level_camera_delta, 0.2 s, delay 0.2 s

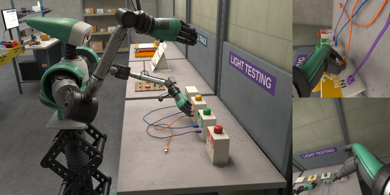R 104 141 933, 36 57 74, 93 -17 -32, 96, tips 15 -12 123, 21 106 124, 4 106 125, -13 107 122, -28 104 102. L 236 675 1437, 68 73 -6, 7 2 100, 1, tips 18 -36 124, 16 -59 126, 7 -45 63, -10 -43 56, -22 -42 51. Base. Camera 733, -1 36 93, 100 4 0

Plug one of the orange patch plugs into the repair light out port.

R504501501500500500500 L514501506500499499499t502465483i507535480m500500500r500500500l500500500 B500500500
